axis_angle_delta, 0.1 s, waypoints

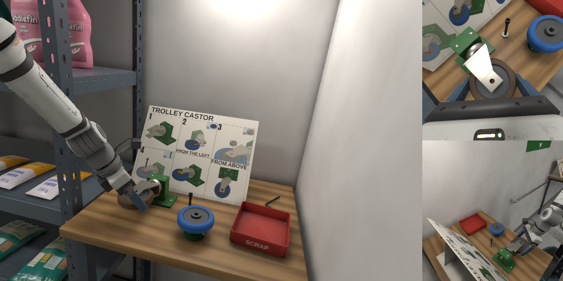R 550 24 65, 50 -16 -85, -31 -95 -1, 98. Base. Camera 148 -485 469, 79 53 -32, 58 -81 10

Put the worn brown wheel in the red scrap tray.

position: -1.6 -1.2 0.0; rotation: -0.34 -0.32 0.88 0.1; gripper: 8.9
